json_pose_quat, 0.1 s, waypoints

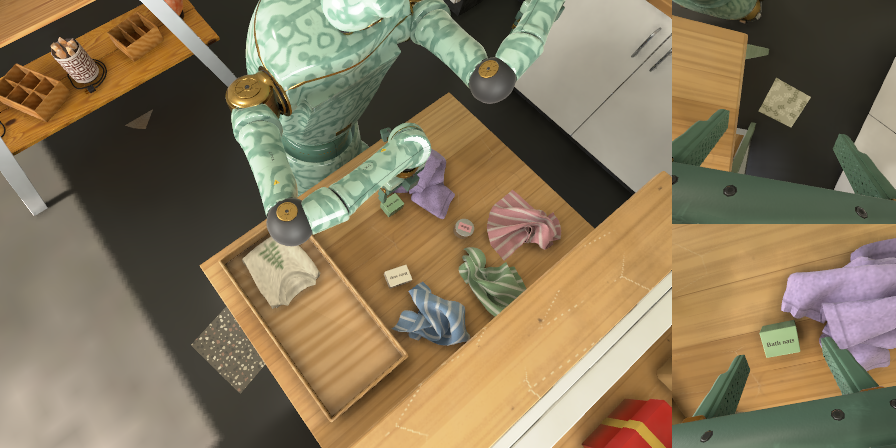R 446 -52 95, 0 0 -100, 0 100 0, 76. L 357 435 221, 0 0 -100, 0 100 0, 110. Base. Camera 699 -430 1011, -28 20 -94, 61 79 -1
{"right": {"position": [0.446, -0.052, 0.095], "rotation": [0.001, 0.001, -1.000, -0.002], "gripper": 0.076}, "left": {"position": [0.357, 0.435, 0.221], "rotation": [0.000, 0.000, -1.000, 0.000], "gripper": 0.110}, "base": [0.000, 0.000, 0.000]}

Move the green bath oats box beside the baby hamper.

{"right": {"position": [0.457, -0.059, 0.089], "rotation": [0.002, -0.001, -1.000, 0.000]}}
